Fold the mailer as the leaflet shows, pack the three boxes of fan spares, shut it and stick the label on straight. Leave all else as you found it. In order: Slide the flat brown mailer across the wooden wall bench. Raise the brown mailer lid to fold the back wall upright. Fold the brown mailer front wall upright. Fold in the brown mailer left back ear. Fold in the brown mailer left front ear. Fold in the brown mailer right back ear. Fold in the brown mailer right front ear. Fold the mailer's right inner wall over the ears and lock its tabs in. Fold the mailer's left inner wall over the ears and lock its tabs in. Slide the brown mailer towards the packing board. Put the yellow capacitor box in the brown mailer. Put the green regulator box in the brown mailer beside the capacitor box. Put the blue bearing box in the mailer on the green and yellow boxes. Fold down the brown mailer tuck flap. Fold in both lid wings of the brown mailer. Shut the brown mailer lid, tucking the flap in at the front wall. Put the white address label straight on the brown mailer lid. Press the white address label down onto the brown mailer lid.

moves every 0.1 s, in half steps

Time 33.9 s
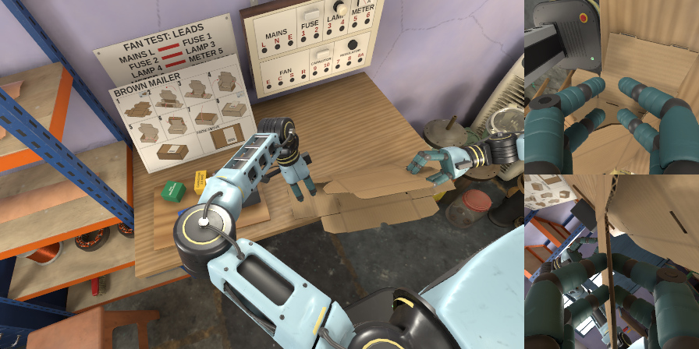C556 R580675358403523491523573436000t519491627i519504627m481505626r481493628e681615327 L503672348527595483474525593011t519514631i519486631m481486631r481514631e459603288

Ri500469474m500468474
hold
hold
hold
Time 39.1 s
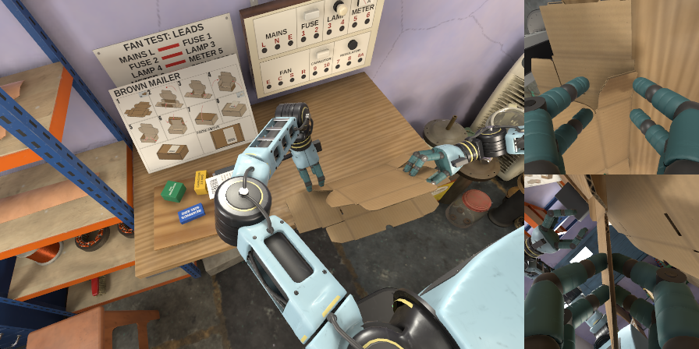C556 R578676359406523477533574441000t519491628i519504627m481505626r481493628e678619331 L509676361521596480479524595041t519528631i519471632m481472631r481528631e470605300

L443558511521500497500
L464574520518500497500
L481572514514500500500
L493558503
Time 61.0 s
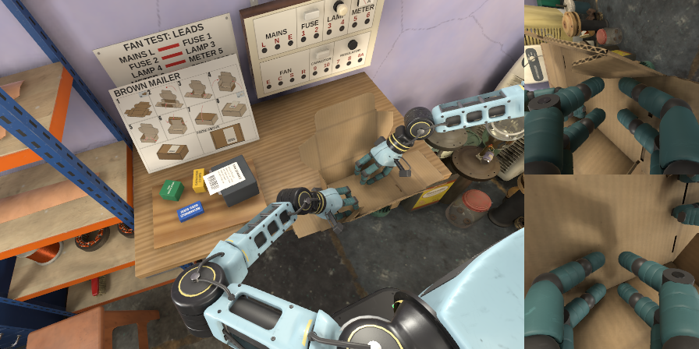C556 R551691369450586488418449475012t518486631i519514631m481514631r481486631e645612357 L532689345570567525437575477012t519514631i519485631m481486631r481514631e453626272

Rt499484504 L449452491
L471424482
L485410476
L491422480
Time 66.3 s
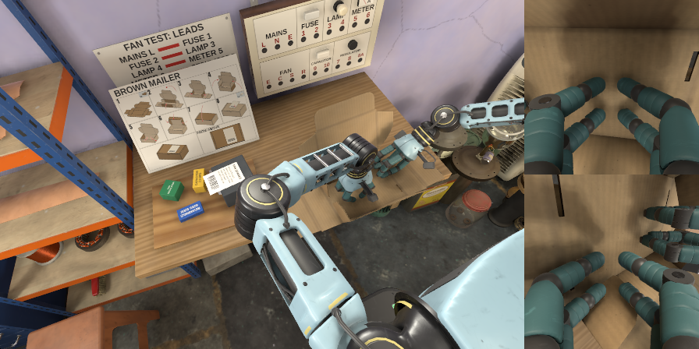C556 R563689374429567478439426473012t518486631i519514631m481515632r481486631e659617350 L541692356512599507407513467010t518513631i519486631m481486631r481514631e479611306

hold
R508500498m500498499
R545500489 Lt499513504
R584502487
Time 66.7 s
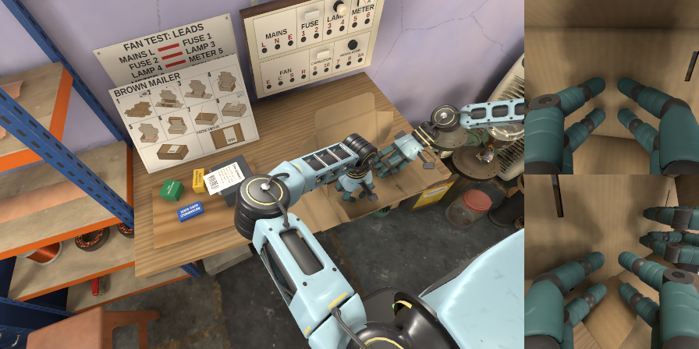C556 R564689373429567478439426473012t518486631i519514631m481515631r481486631e661617349 L541692356512599507407513467010t519513631i519486631m481486631r481514631e479611306

R604500512
R598500536
R562500537 Lt500514504
R529500521 Lr500501500
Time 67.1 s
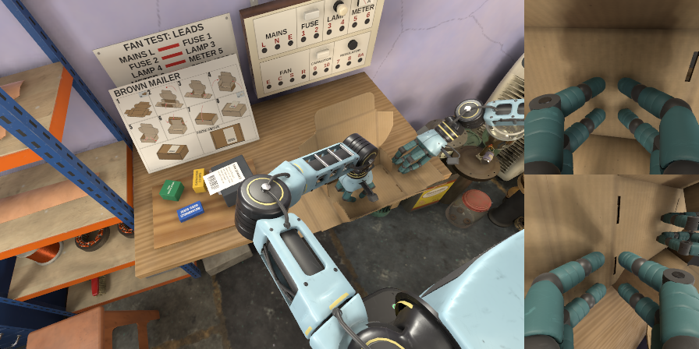C556 R581689377429567478439426473012t518486631i519514631m481514631r481486631e669616343 L541692356512599507407513467011t518513631i519486631m481486631r481515631e479611306

hold
hold
L498520496503500499500
hold
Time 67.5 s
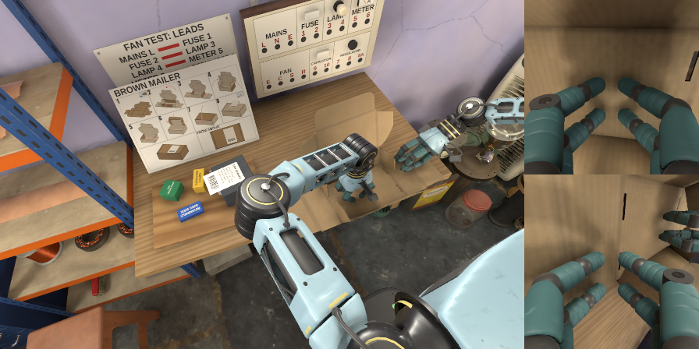C556 R582689378429567478439426473012t518486631i519514631m481514631r481486631e669616343 L541692356512599507407513466011t519513631i519486631m481486631r481515631e479611306

hold
Lt500514504
hold
R497500501 Lt500515504r500500501
R496502502e493494507 Lr500500501
Re494496506 Lr500500501
Lr500499500
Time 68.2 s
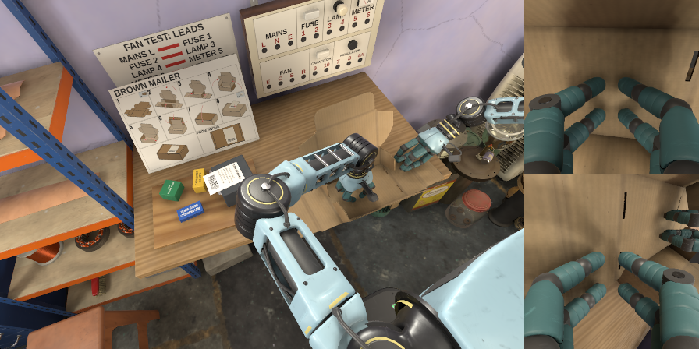C556 R581689378429567478439426473012t518486631i519514631m481514631r481486631e668615343 L541692356512599507407513466011t519514631i519486631m481486631r481515632e479611306

hold
hold
R537498479497500498500
R576496456492500497500
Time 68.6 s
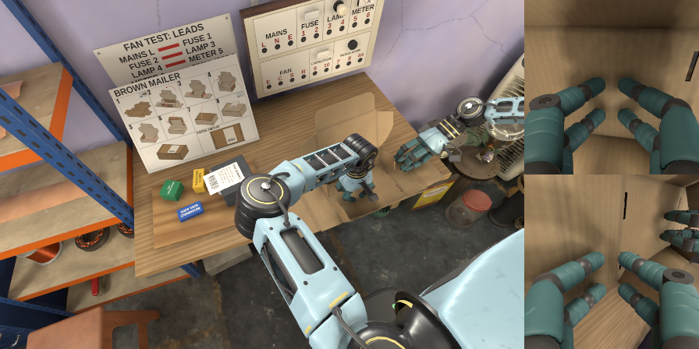C556 R583689377429567478439426473012t518486631i519514631m481514631r481486631e669615342 L541692356512599507407513466011t519513631i519486631m481486631r481514631e479611306

R598496437490500496500
R597498427492500497500 Lt499516504r500500499
R579500410
R561500394 Lt499515505
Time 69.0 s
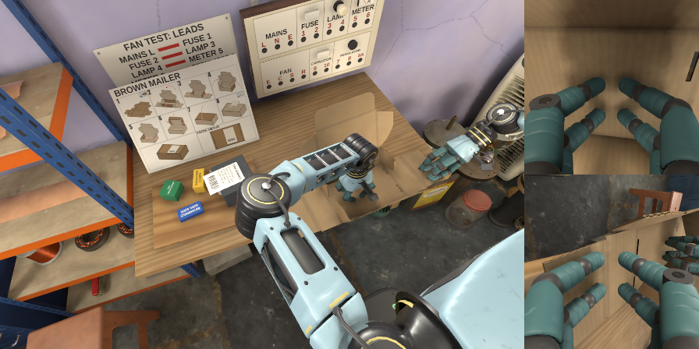C556 R599689365430567476437426476012t518486631i519514631m481514631r481486631e680612330 L541692356512599507407513466011t518514631i519486631m481486631r481514631e479611306

R545500382
R531498385 Lr500500501
R492500419
R455502466 Lt500516504
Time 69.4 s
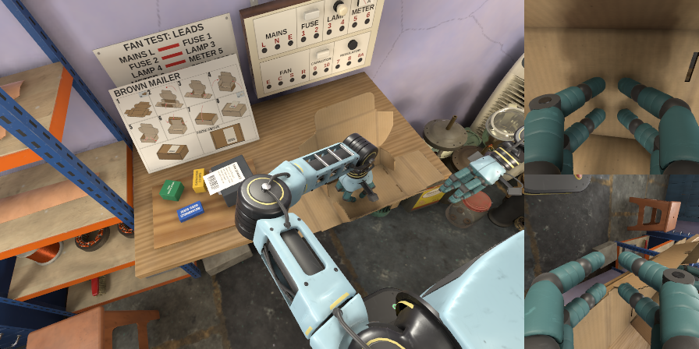C556 R605689346430567476437426476012t518486631i519514631m481514631r481486631e687607316 L541691356512599507407513466011t518514631i519486631m481486631r481514631e479611306

R440504519
R448502555
R453500570498500499500 Lt501516504
R448500566
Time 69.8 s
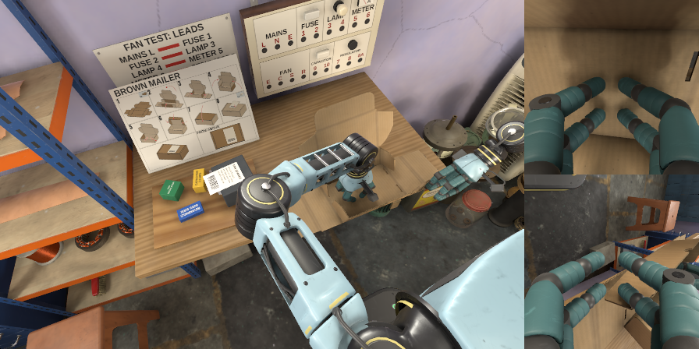C556 R596689353430567474437426477012t518486631i519514631m481514631r481486631e683611325 L541691356512599507407513466011t518514631i519486631m481486631r481514632e479611306

R434500555
R425500540e456514562
R420498525
R421498511m500500501
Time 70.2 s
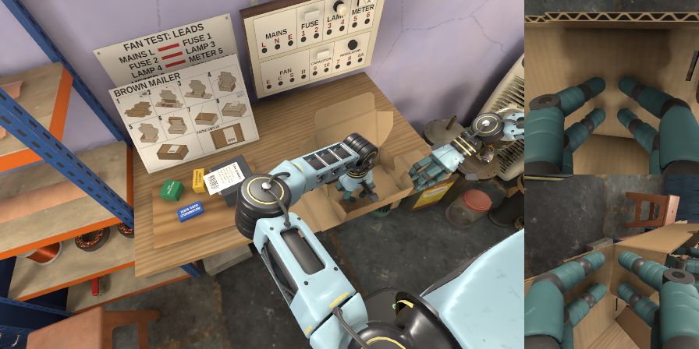C556 R584689361430567474437426477012t518486631i519514631m481513631r481486631e675614336 L541691357512599507407513466011t519514631i519486631m481486631r481514632e479611306

R427500496m500501501
R433500483
R439500473i500505502 Lt500516503
R449498468i500505502
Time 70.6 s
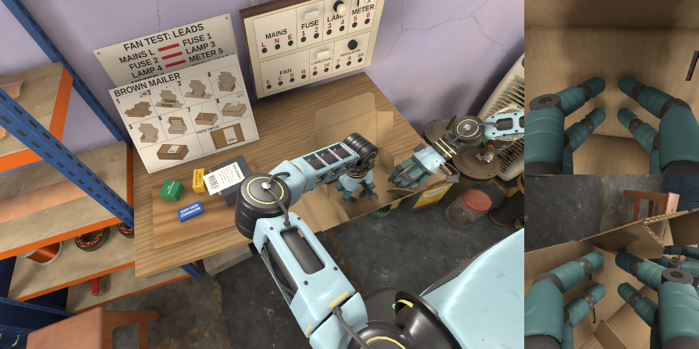C556 R572689359431567474437426477010t518486631i519512630m481514631r481486631e669615342 L541691357512599507407513466011t519514631i519486631m481486631r481514632e479611306

R468498475i500504502
Ri500504502 Lt499516504
Ri500501500
R502500501i500499499
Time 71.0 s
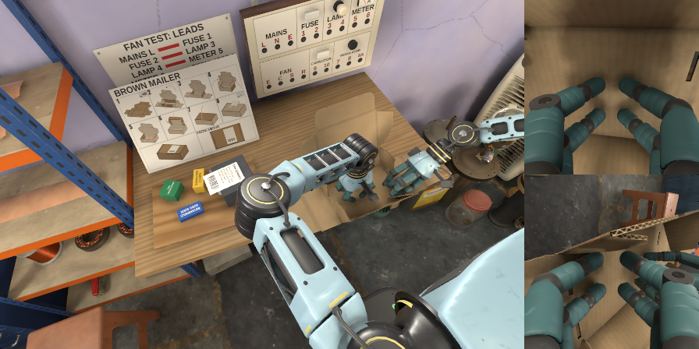C556 R568689356430567475437426477014t518485631i519516632m481514631r481486631e668615344 L541692356512599507407513466011t519514631i519486631m481486631r481514631e479611306

R521500523 Lr500500499
R541494543
R546468532
R539438506 Lt500516505r500501500
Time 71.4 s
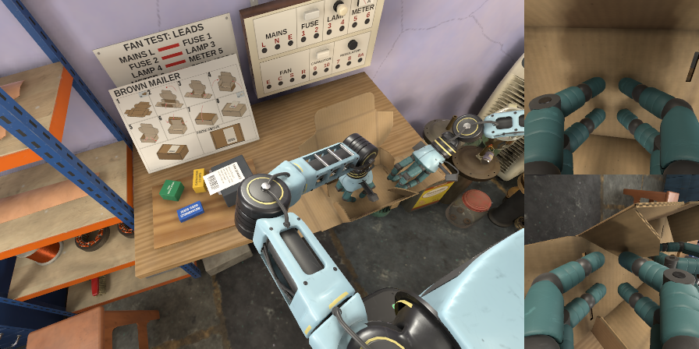C556 R573688361430567475437426477012t518486631i519514631m481514631r481486631e670615341 L541692356512599507407513466011t518514631i519486631m481486631r481514631e479611306

R530416486
R525412480
R516436486
R505466492
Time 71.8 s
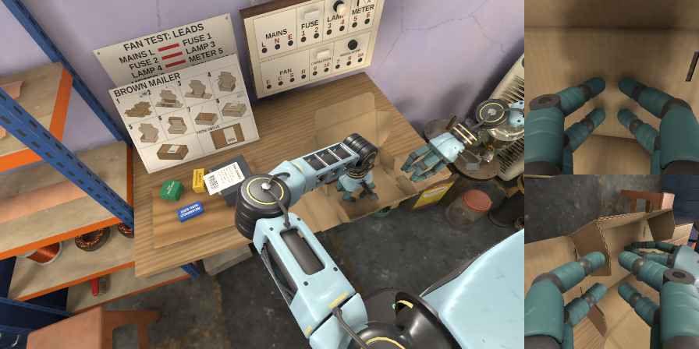C556 R579674359430567475437426477012t518486631i519514631m481514631r481486631e678610334 L541691356512599507407513466011t518514631i519486631m481486631r481514631e479611306

hold
hold
hold
hold
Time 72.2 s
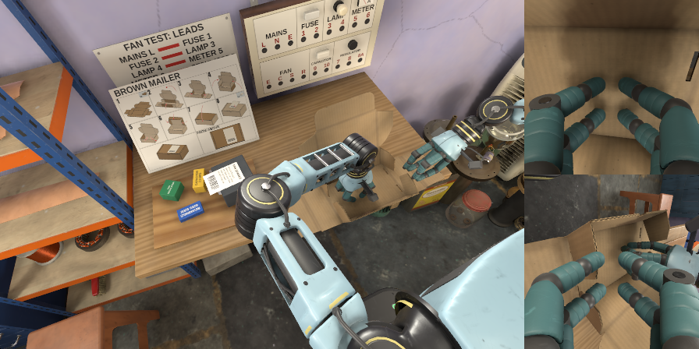C556 R579672359430567475437426477012t518486631i519514631m481514631r481486631e678610333 L541692356512599507407513466011t519514631i519486631m481486631r481514631e479611306

hold
R496490488506492499500t500492500i500508500m500508500r500492500 L497502501504500493500
R493480477510482495500 L497486505509500487500t500517504
R491480473517472492500 L494484513512500477500
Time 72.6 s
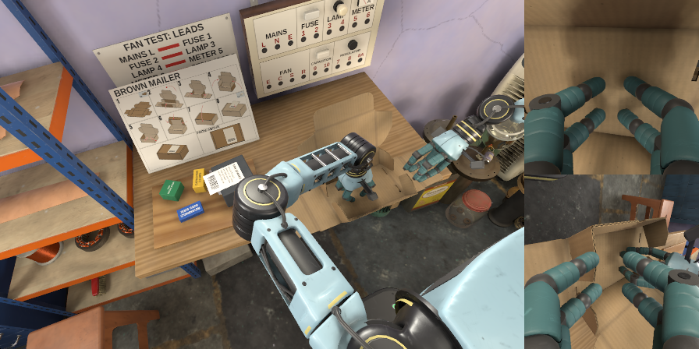C556 R579671356433569473437428470024t518479631i519520631m481520632r481480631e678610333 L541690357516598509408518466021t519523634i519486631m481486631r481514631e478611305

R489488476521466490500 L492488516515502469500t499511502
R491496480524464489500 L494492517515502465500t499502500
R493502481524462489500r500499500 L496494521514502464500t499497500
R494502484524462489500 L495496523514502464500t500493499
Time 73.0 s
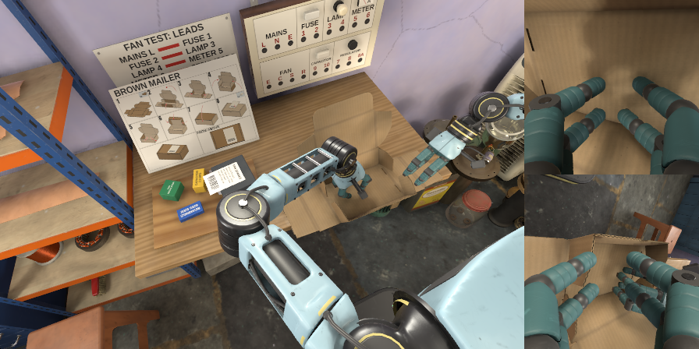C556 R578670353444577470442438448028t518478631i519522631m481522632r481478631e676609336 L541688361535592516413538469024t518527635i519486631m481486631r481514631e471614300

R492502483522462488500 L496496521513500465500t500491498
R492502483524462489500 L496496514511500476500t501490497
R491502480524462489500e474490529 L497498505t500492497
R493502481524462489500e472486529 L500498500503500495500t500494498
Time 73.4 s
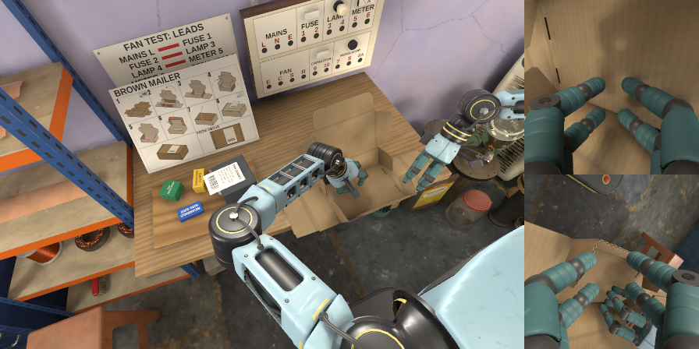C556 R577671350457585470453450427028t518478631i519522631m481522632r481478631e672609341 L541688364547586520419551472014t518516632i519486631m481486631r481514631e468619296

R495502482524462489500e470486528 L499500497t500497499
R492502483524462489500e469490530
R493502481524464489500e468494527
R492500483524464489500
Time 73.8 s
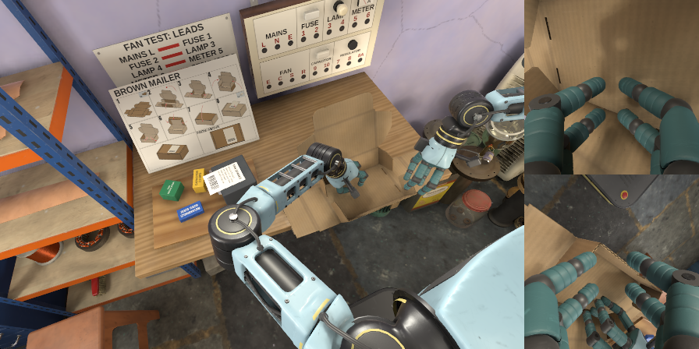C556 R576671348469591474468464412028t518478631i519522631m481522632r481478631e667607345 L541688364547586520419551472012t518514631i519486631m481486631r481514631e467619296

R493502481524464489500
R493502481524462489500
R491502480524462489500
R491502480524462489500
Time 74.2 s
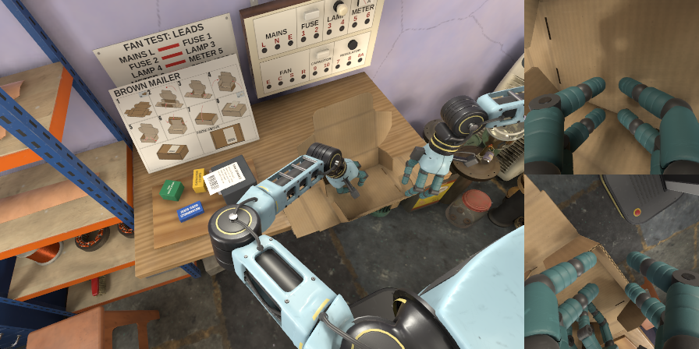C556 R575672345480596481488479403028t518478631i519522631m481522632r481478631e662605349 L541688364547586520419551472012t518514631i519486631m481486631r481514631e467619296

R493502481525462487500
R493502481524462489500
R494502480524462489500
R494502480524464489500
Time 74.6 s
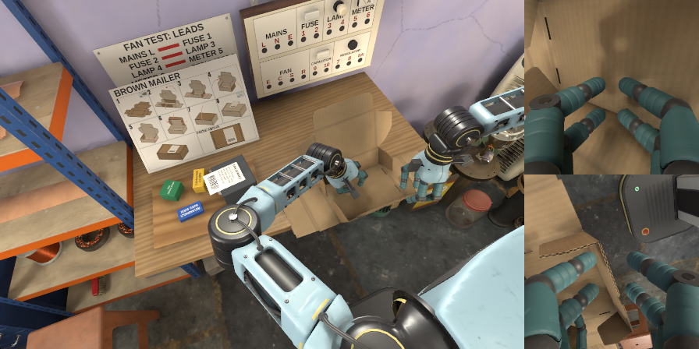C556 R574672342490599492510493401028t518478631i519522631m481522632r481478631e655604353 L541688364547586520419551472012t518514631i519486631m481486631r481514631e467619296

R494502480524464489500
R493502481524462489500
R495504482521464490500e451486516
R496502488514476493500
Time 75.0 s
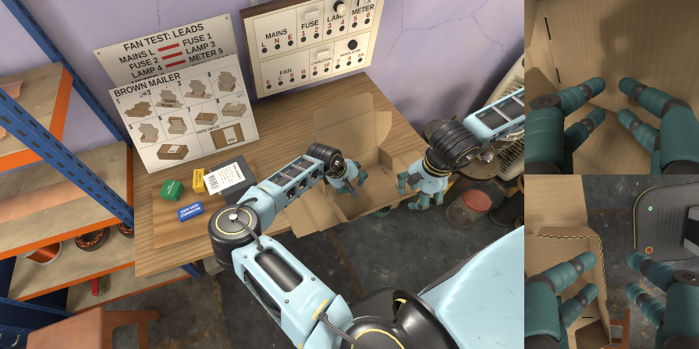C556 R573673340496600503529504404028t518478631i519522631m481522632r481478631e647602357 L541688364547586520419551472012t518514631i519486631m481486631r481514631e467619296

R498500492508488495500
hold
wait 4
R502500497 L499498497
hold
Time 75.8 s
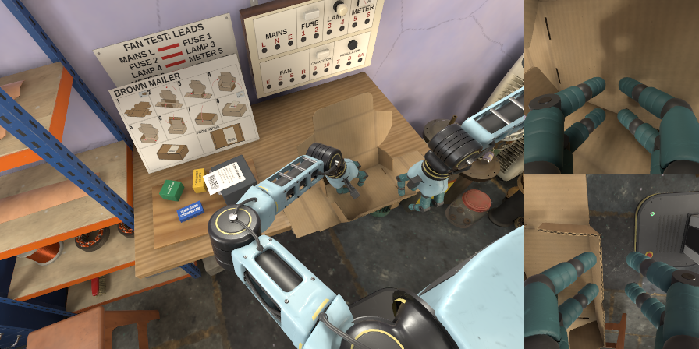C556 R573673339498600506534507406028t518478631i519522631m481522632r481478631e645601357 L540688364547586520419551472012t518514631i519486631m481486631r481514631e467619296

hold
hold
R494520506t500504500i500496500m500496500r500504500
R489538514t500509497i500488496m500486495r500513496
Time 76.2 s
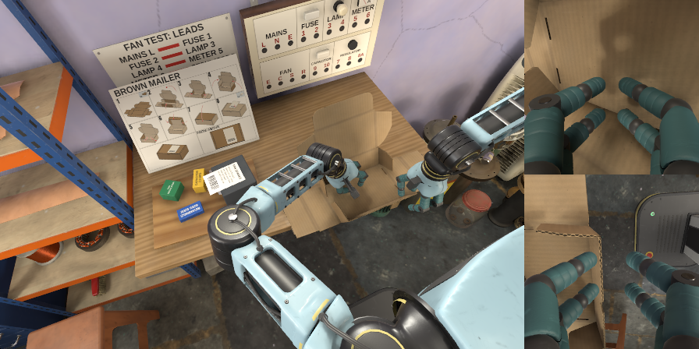C556 R573675340498600506534506406025t518480631i519521631m481521631r481479631e645601357 L540688364547586520419551472012t518514631i519486631m481486631r481514631e467619296

R484554521t500503500i500496500m500496500r500504500
R484552521t500510496i500485495m500484494r500515494
R489538514t500498501i500503502m500504502r500496502
hold
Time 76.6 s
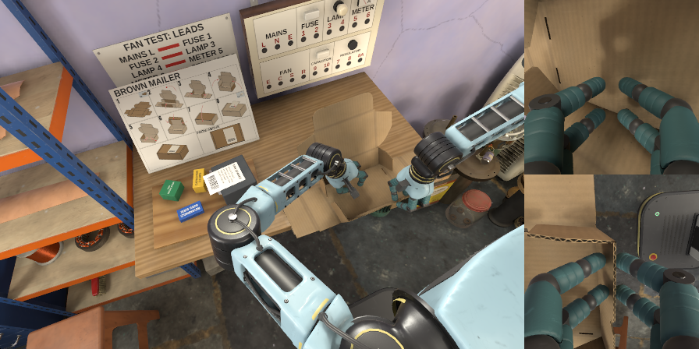C556 R570683343498600506534506406010t518486629i519512629m481511629r481488629e642605359 L540688364547586520419551472012t518514631i519486631m481486631r481514631e467619296

hold
Rt500503501i500498501m500498501r500502501
Rt500504500
Rt500504500
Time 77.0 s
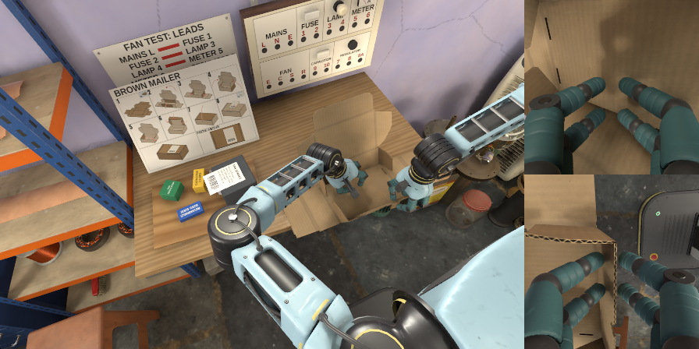C556 R570683343498600506534507406011t518486631i519513631m481513631r481486631e642606359 L540688364547586520419551472012t518514631i519486631m481486631r481514631e467619296

Rt500505500i500496500m500495500r500505500
Ri500496500m500495500r500505500
Rt500504500i500496500m500495500
Rt500505500i500496500m500495500r500505500
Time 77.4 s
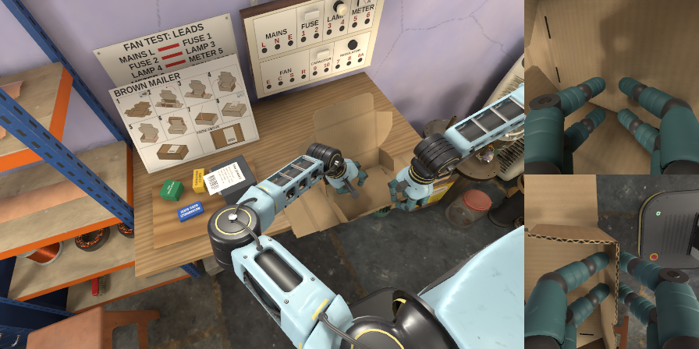C556 R570683343498600506534507406003t518490631i519510631m481509631r481490631e642606359 L540688364547586520419551472012t518514631i519486631m481486631r481514631e467619296

Rt500505500i500496500m500497500r500501500
Rt500501500i500499500m500498499r500502499
Rt500512493i500481489m500480488r500520489
Rt500523485i500465475m500464474r500535475
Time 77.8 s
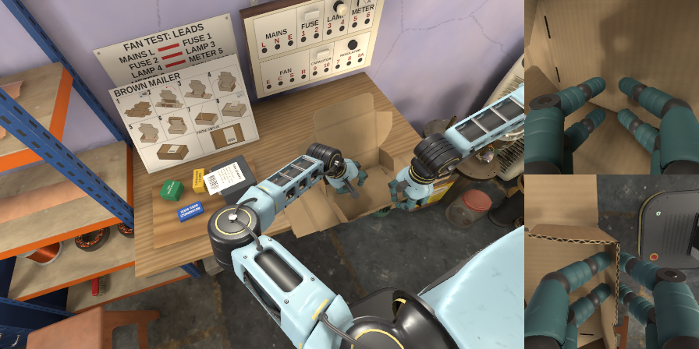C556 R570683343498600506534507406000t518493630i519508631m481507631r481493630e642606359 L540688364547586520419551472012t518514631i519486631m481486631r481514631e467619296

Rt500530478i500458462m500457461r500542462
Rt500528480i500459463m500458462r500541464
Rt500526481r500540465
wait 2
R510496504500508500500 L514498500500508500500
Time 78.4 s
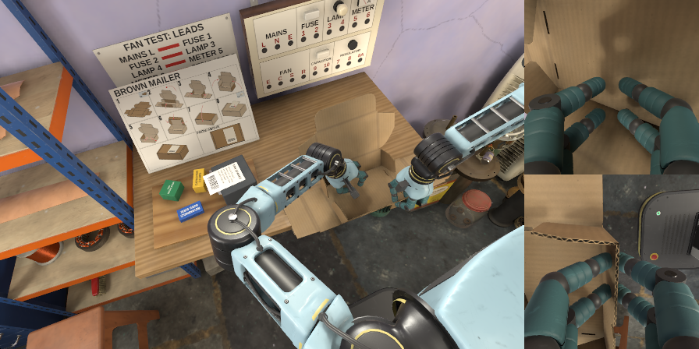C556 R570683343498600506534507406000t518495629i519507630m481506630r481494630e642606359 L540688364547586520419551472012t518514631i519486631m481486631r481514631e467619296

R517492506500514500500t500520487i500466475m500466474r500533476 L524502503500516500500
R517492506500514500500t500507497i500487494m500487494r500512494 L524516503
R511492502t500499500i500501500m500501500r500499500 L513532501500508500500
R505476496t500497500i500504500m500503500r500497500 L504528498
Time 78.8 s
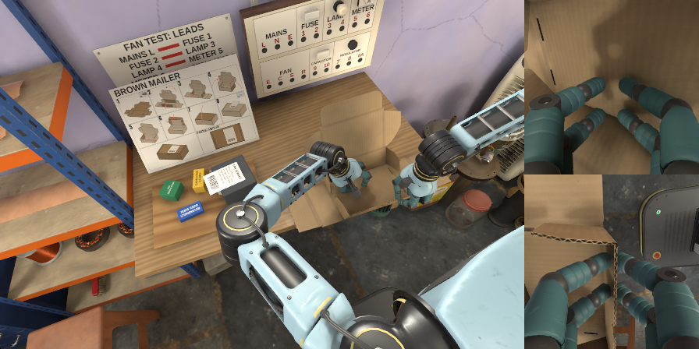C556 R573682345498600506527507404000t518493630i519507630m481507631r481493630e645606358 L544690364549586517417551478011t518513631i519486631m481486631r481514631e470621298

R502454489i500504500m500503500r500497500 L499516497
R502436485t500498499m500502499 Lr500501501
R504436486t500499500e506468494 Lt500505502r500503502
R504454490t500498501i500502500m500503500r500498500 Lt500506502
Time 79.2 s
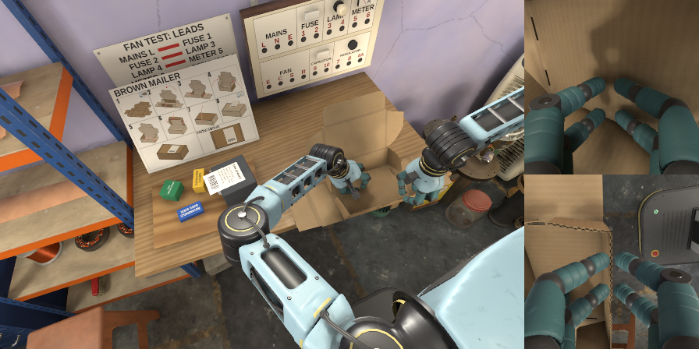C556 R573674343498600507527507404004t518491629i519511630m481510631r481490630e647602357 L544691364549586517417551478007t519510629i519486631m481486631r481511629e471622298

Rt500497502m500503501r500497501 Lt500507503r500504502
Rt500497502i500502501m500503501 Lt500508503r500505502
Rt500497501r500497501 Lt500509503r500506502
Lt500510504r500506503
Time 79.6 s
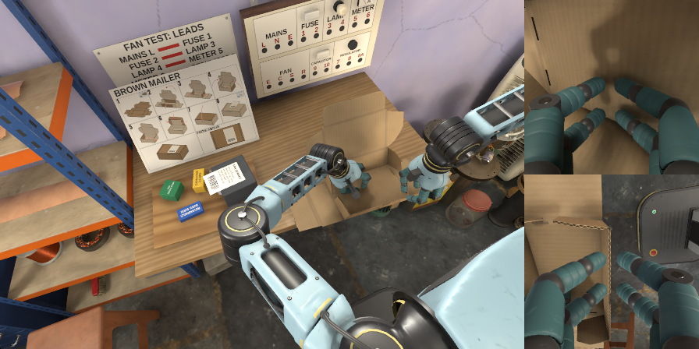C556 R573670342498600506527507404010t518487631i519513631m481513631r481487631e647600357 L544691364549586517417551478008t519510630i519486631m481486631r481512630e471622298

Ri500501500m500501500 Lt500510504r500507503
Lt500511504
Lt500511503
R499500502 Lt500512503r500507502
hold
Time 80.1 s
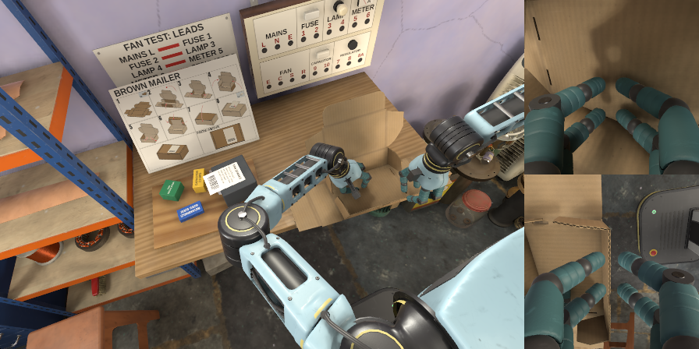C556 R573670342498600506527507404012t518486631i519514631m481514631r481486631e647600357 L544691364549586517417551478009t519511630i519486631m481486631r481512631e471622298

Lt500513503
Lr500507502
R498498499 Lt500513504r500507503
Lt500513504r500507503
R502498504496508502500 Lt500514504
R509500508488520507500 Lr500507502
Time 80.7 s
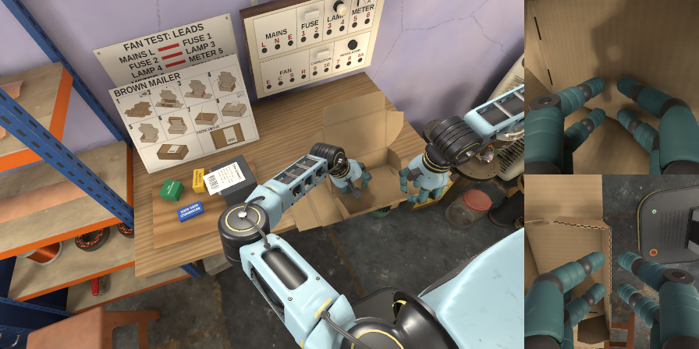C556 R573670342498600506527507404012t518486631i519514631m481514631r481486631e647600357 L544691364549586517417552478010t519512631i519486631m481486631r481514631e471622298

R515502514482532510500
R516502515478536512500 Lr500508502
R517502518478538512500 Lt500515503
R517502518477538514500
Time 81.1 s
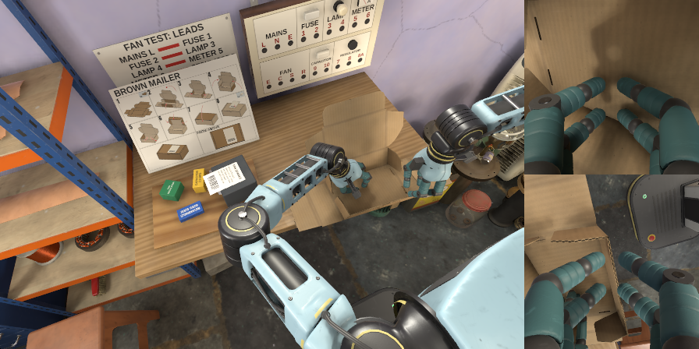C556 R576671345491600495506496400012t518486631i519514631m481514631r481486631e655603353 L544691364549586517417552478010t519513631i519486631m481486631r481514631e471622298

R517502518477538514500 Lt500515504
R516502515477538514500
R516502515478538512500 Lt500515504
R517500518478540512500
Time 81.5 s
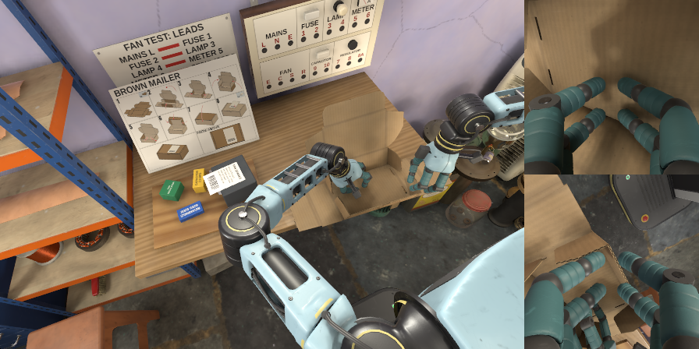C556 R579671348481597485484481403012t518486631i519514631m481514631r481486631e664605347 L544691364549586517417552478011t519513631i519486631m481486631r481514631e471622298

R517502518478540512500 Lr500507502
R518502516478538512500
R518502516477538514500 Lt500516504
R516502515477538514500
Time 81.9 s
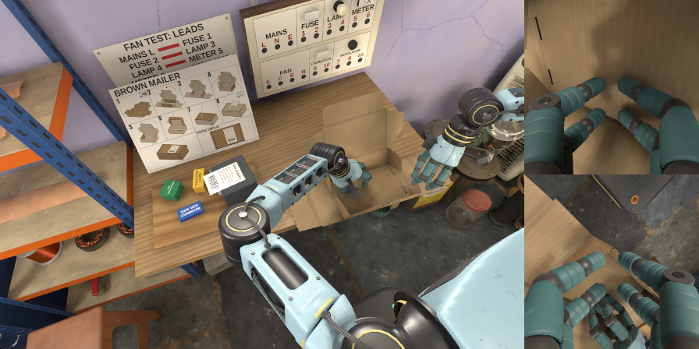C556 R582671351469592477464467413012t518486631i519514631m481514631r481486631e671607342 L544691364549586516417552478011t519513631i519486631m481486631r481514631e471622298

R516502515475538513500
R516502515476538511500
R516502515478540512500 Lr500506502
R518502516478540512500
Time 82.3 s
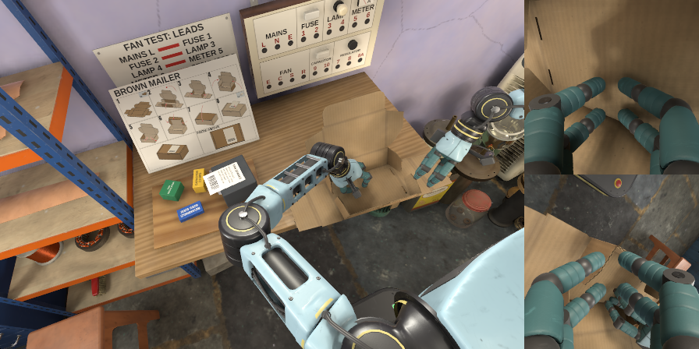C556 R585671353456586473449452429012t518486631i519514631m481514631r481486631e676609336 L544691364549586516417552478011t519513631i519486631m481486631r481515631e471622298

R516502515477538514500 Lt500516504
R516502515477538514500
R516502515478538512500 Lt500517504
R516502515478538512500
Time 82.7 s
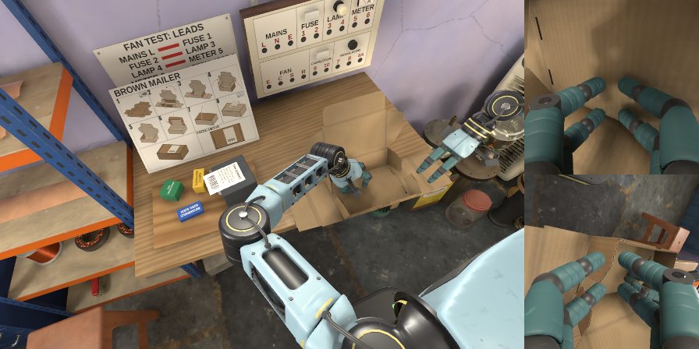C556 R587672356445579473440440447012t518486631i519514631m481514631r481486631e680609330 L544691364549586516417552478011t519513631i519486631m481486631r481515631e471622298

R516504515478538512500
R519504515477538514500 Lr500505502
R526510505479534515500t500491500i500509500m500509500r500491500
R540518493482528517500
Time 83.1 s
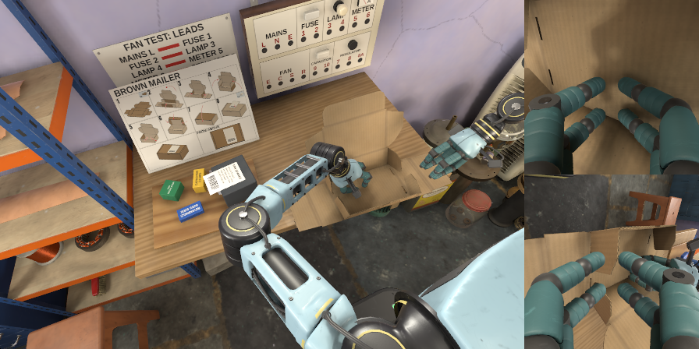C556 R590672359433571477435429471012t518486631i519514631m481514631r481486631e684609324 L544691364549586516417552478011t519514631i519486631m481486631r481515631e471622298

R558532476486518517500
R575542460490510520500
R580554454492504521500
R577564454492500523500 Lr500505501
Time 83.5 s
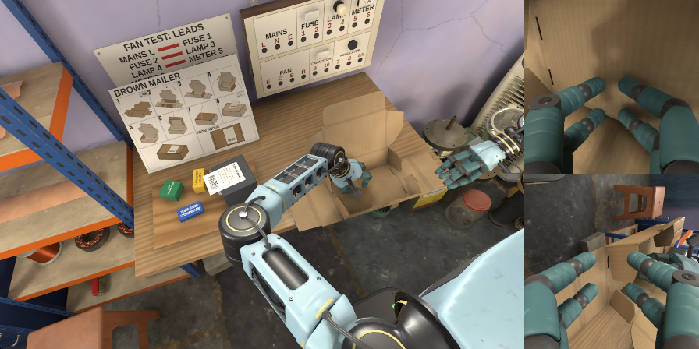C556 R603679353422559479443419485029t518477631i519523631m481523631r481477631e688608314 L544691364549586517417552478011t519514631i519486631m481486631r481515632e471622298

R558574468493498522500
R534584488494498520500 Lt500517504r500504501
R508574517497500512500
R491546544498500506500
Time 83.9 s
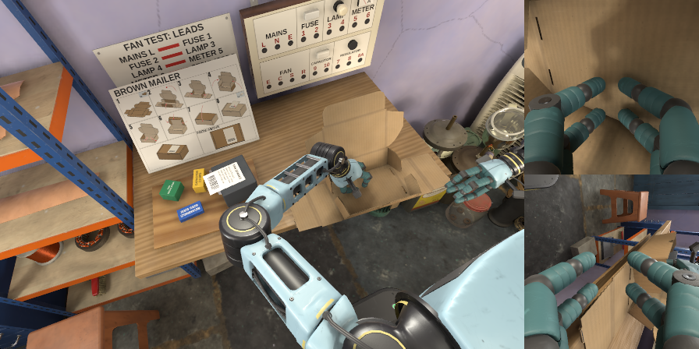C556 R610691350416548477453413488030t518477631i519523631m481523631r481477631e686611319 L544691364549586516417552478011t519514631i519486631m481486631r481515631e471622298

R481498548502500494500
R479446529506500480500 Lt499518504
R476414508510500466500
R470406495513500458500
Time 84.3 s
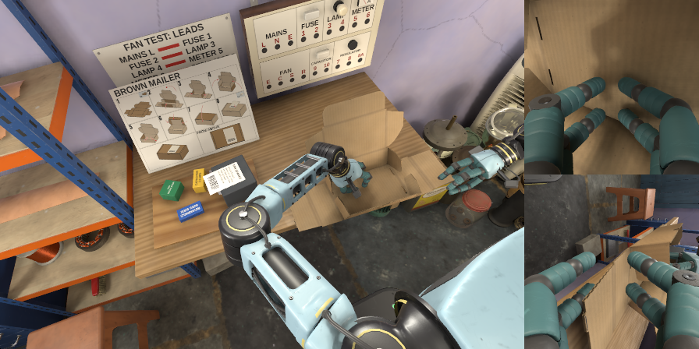C556 R607687356420555477446417486030t518477631i519523631m481523631r481476631e686610319 L544691364549586516417552478011t519514631i519486631m481486631r481515631e471622298

R462412492514500456500 Lr500503501
R452422490514500456500
R443432489512500455500 Lt500518504
R438440486512500455500r500503499
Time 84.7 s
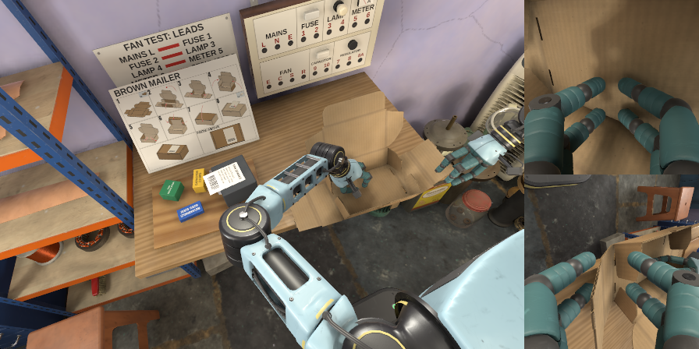C556 R600674355438576482426435480030t518477631i519523631m481523631r481475632e687608315 L544691364549586516417552478011t518514631i519486631m481486631r481515631e471622298

R431450485513500454500
R428460483513502454500r500504499
R422470481514502456500 Lr500502501
R420476480514502456500e409494624
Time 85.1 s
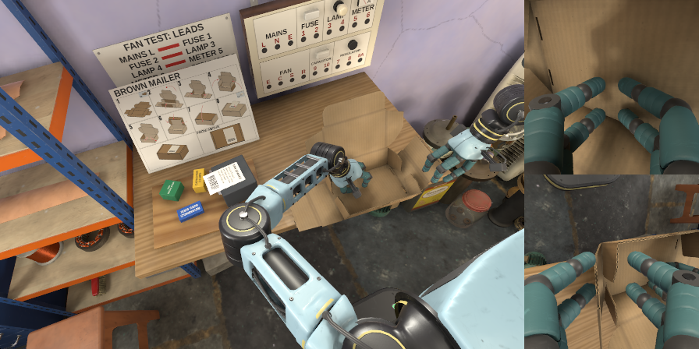C556 R589666352462592489412460476030t518477631i519523631m481523631r481476631e680608330 L544691364549586516417552478011t518514631i519486631m481486631r481515631e471622298

R433482483511500464500
R459488490507500478500r500503499 Lt500519504
hold
Rr500503499
